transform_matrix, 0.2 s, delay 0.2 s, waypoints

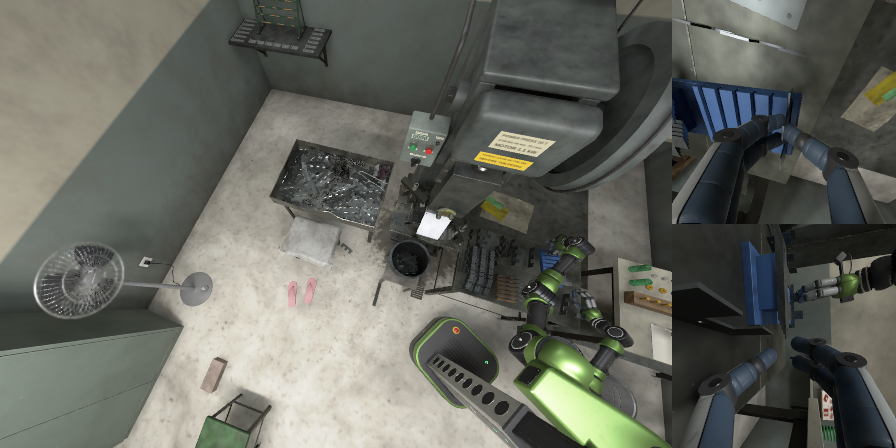R 684 4 754, 57 80 -21, 12 17 98, 16, tips 0 -17 145, 12 16 147, -12 16 146. L 787 234 761, 0 -21 -98, 77 62 -13, 0, tips 0 6 144, 12 -6 146, -12 -6 146. Base. Camera -281 757 2167, 15 31 -94, 76 -64 -9
right matrix: -0.815 0.124 0.566 0.684 0.579 0.167 0.798 0.004 0.004 0.978 -0.208 0.754; gripper: 0.016; thumb: 0.000 -0.017 0.145; index: 0.012 0.016 0.147; middle: -0.012 0.016 0.146
left matrix: -0.633 0.774 0.000 0.787 0.756 0.618 -0.213 0.234 -0.165 -0.135 -0.977 0.761; gripper: 0.000; thumb: 0.000 0.006 0.144; index: 0.012 -0.006 0.146; middle: -0.012 -0.006 0.146
base: 0.000 0.000 0.000

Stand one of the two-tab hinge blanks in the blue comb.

right matrix: -0.815 0.124 0.566 0.683 0.579 0.167 0.798 0.003 0.004 0.978 -0.208 0.754; index: 0.012 0.016 0.146
left matrix: -0.633 0.774 0.001 0.787 0.756 0.618 -0.213 0.234 -0.166 -0.134 -0.977 0.756; thumb: 0.000 0.007 0.144; index: 0.012 -0.007 0.146; middle: -0.012 -0.007 0.146
base: 0.000 0.000 0.001
